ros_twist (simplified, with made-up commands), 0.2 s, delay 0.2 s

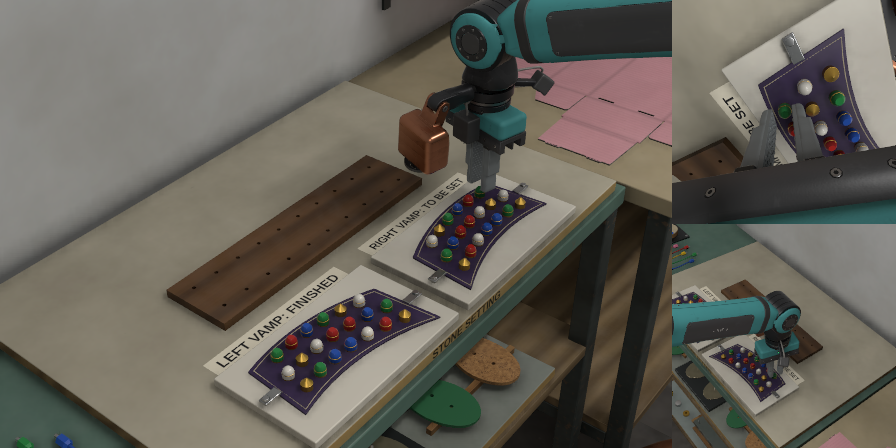R 521 138 864, 0 0 -100, -100 -8 0, 18. Camera -405 901 1648, 70 -40 -59, -51 -86 -3

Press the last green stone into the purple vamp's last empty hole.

twist: {linear: {x: -0.001, y: 0.002, z: 0.000}, angular: {x: 0.00, y: 0.00, z: 0.00}}
gripper: {position: 0.018}
